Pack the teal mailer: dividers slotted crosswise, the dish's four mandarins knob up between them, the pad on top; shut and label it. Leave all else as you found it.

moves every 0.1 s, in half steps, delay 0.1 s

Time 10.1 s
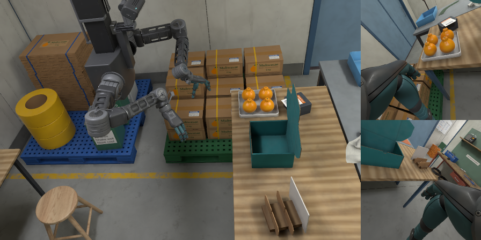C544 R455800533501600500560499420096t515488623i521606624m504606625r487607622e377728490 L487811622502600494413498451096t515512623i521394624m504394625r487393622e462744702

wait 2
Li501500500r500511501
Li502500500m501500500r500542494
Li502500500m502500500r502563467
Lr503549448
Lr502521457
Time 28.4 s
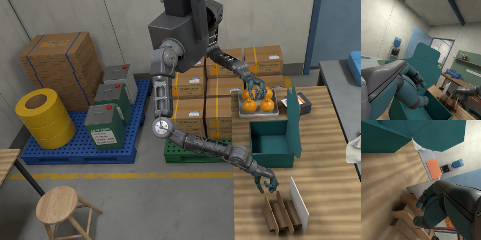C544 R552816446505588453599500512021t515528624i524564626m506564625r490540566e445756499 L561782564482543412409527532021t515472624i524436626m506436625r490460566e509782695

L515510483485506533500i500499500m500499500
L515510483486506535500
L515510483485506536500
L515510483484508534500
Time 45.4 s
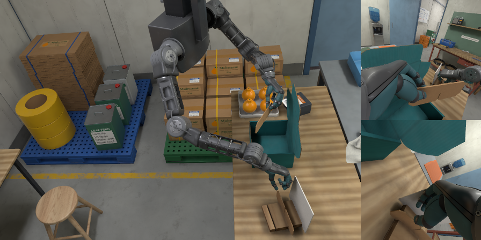C544 R567815447505591458599500511018t515530624i524564625m507563625r490540566e462758502 L570767528459571443419500558000t515460625i523445625m506446625r490458557e564769655

R501552476
R502548477
R503546479
R504544481
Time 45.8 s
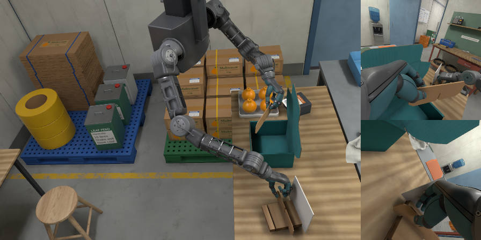C544 R567825443507591458599498512018t515530624i524564625m507563625r490540566e466759503 L570767528459571443419500558000t515460625i523445625m506446625r490458557e564769655

R502528489
hold
R499500498
R499500498
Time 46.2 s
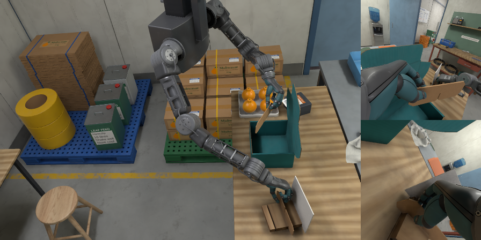C544 R568830440507591458599498512018t515530624i524564625m507563625r490540566e472758505 L570767528459571443419500558000t515460625i523445625m506446625r490458557e564769655

hold
Rt500504500i500495500m500495500
hold
Rt500504500i500495500m500495500
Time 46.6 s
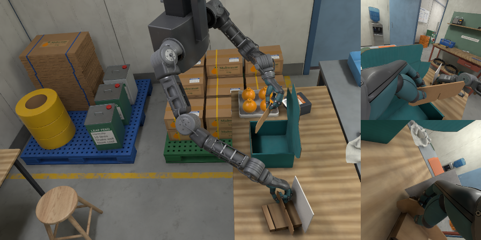C544 R568830440507590458599498512014t515532624i524561625m507561625r490540566e472758505 L570767528459571443419500558000t515460625i523445625m506446625r490458557e564769655

Rt500504500i500495500m500495500
Rt500504500i500495500m500495500
Rt500504500i500494500m500495500
Rt500504500i500495500m500495500
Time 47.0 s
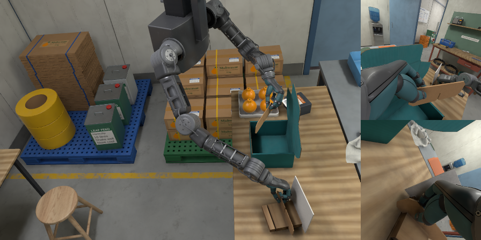C544 R568830440507590458599498512003t515537624i524555626m507554626r490540566e472758505 L570767528459571443419500558000t515460625i523445625m506446625r490458557e564769655

Rt499500500i500498500m500499500
Rt500505498i499498498m499498498r500500499
Rt501508497i499498498m499497498r500500497
hold
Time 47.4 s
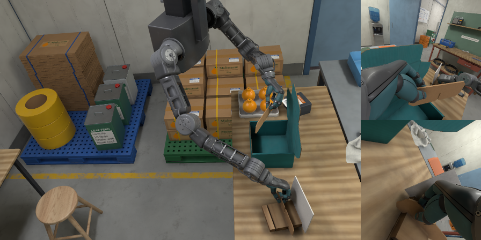C544 R568830440507590458599498512000t515538624i524553625m506553625r490540565e472758505 L570767528459571443419500558000t515460625i523445625m506446625r490458557e564769655

Rt501507498i499496499m500496498r500500497
Rr500500497
Rr500500497
hold
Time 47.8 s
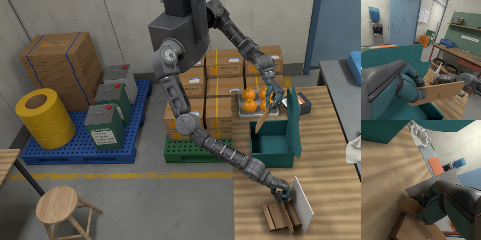C544 R568830440507590458599498512000t515538624i524552625m506553625r490540561e472758505 L570767528459571443419500558000t515460625i523445625m506446625r490458557e564769655

R500496500i499497499r500501498
R499470498
R496442500
R485432507500498500500r500501498
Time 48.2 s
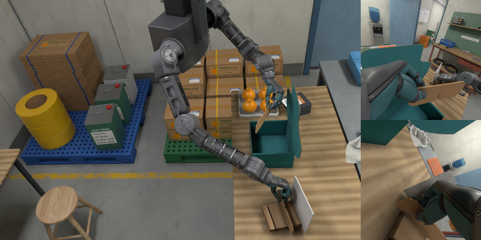C544 R568827440507590458599498512000t515538624i524553625m506553625r490541559e471758504 L570767528459571443419500558000t515460625i523445625m506446625r490458557e564769655

R471442521500494500500
R446460539500488500500
R427474553500484500500
R416480562500482500500e383480486
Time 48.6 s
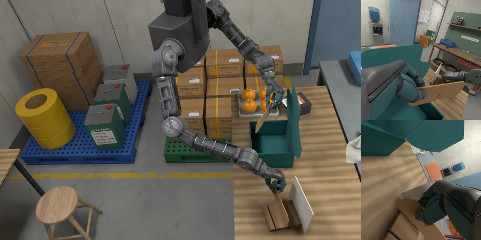C544 R560816446509590458598498518000t515538624i524553625m506553625r490542557e457757501 L570767528459571443419500558000t515460625i523445625m506446625r490458557e564769655

R420480567500482500500e387468486
R427478572500482500500
R434476579501480502500
R444474583501476502500
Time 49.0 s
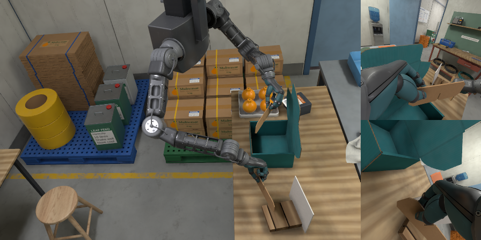C544 R544812460514590459595499530000t515538624i524553625m506552625r490542557e434752498 L570767528459571443419500558000t515460625i523445625m506446625r490458557e564769655

R452474582500472500500
R462474586500470500500
R467470590501468502500 L498502497
R477470590501468502500 L487514480496504493500
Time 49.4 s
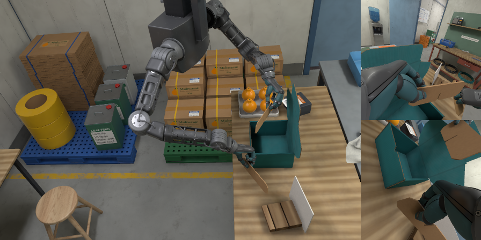C544 R535806478521590462588499548000t515538624i524553625m506553625r490542557e420741496 L570767528459571443419500558000t515460625i523445625m506446625r490458557e564769655

R483470586501470502500 L476526466491508489500
R492472585501470502500 L478524473493508493500
R502472586500470500500
R527470587500472500500
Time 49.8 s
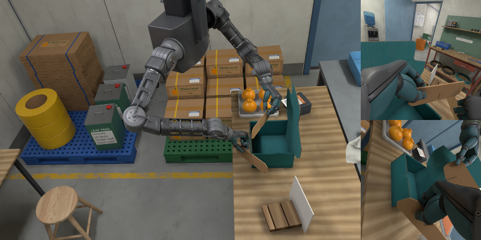C544 R533800496528591468576500565000t515538624i524553625m506552625r490542557e416732494 L566771523460570442422506562000t515460625i523445625m506446625r490458557e562771653

R544470585500474500500
R560470580501476502500
R563474569501478502500
R544482543502486499500
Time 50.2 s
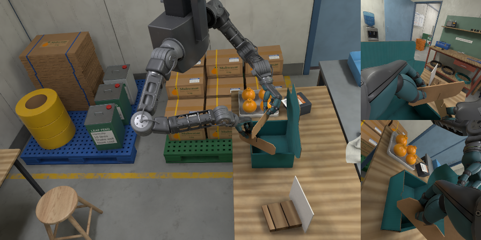C544 R543794513533591473562500578000t515538624i524553625m506553625r490542557e423741495 L566771523460570442422506562000t515460625i523445625m506446625r490458557e562771653

R518494517502494499500
Li499505498m500505497
R499500498500500500500
R500500500 L502500499t501490497i499506498m500506497
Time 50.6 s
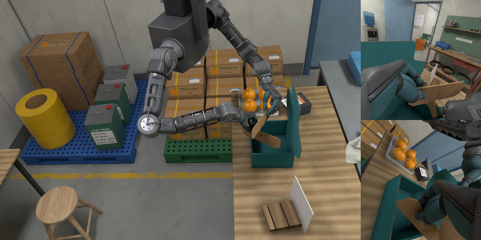C544 R546793517534591475559500581000t515538624i524553625m506553625r490542557e430747496 L566771523459570442422506562000t515460625i523446625m506447625r490458557e562771653

L505508492497502499500t501487496m500506497r500499499
L506514487
L504512491497502499500
Li498506497m499507497r500500499
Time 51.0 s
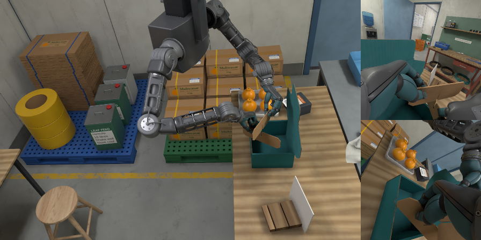C544 R547793517534591475559500581000t515538624i524553625m506553625r490542557e429747496 L567772522459570441422507562000t515460625i524446625m507447625r490457557e562770652

hold
L500500500
Rt500509497r500501500
Rt500511496i499495498m499495498 L501508497502502503500
